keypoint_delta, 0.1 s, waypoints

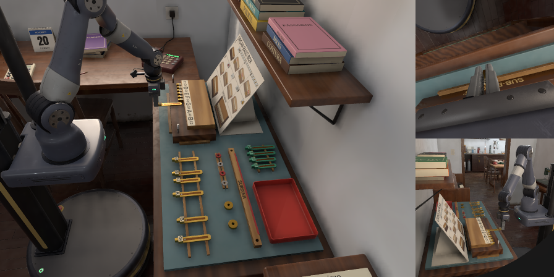R -200 759 1040, 0 100 -1, -14 1 99, 7. Base. Camera 830, 3 68 73, 100 -4 0

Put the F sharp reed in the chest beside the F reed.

R535501504498500507500500493 B500501500
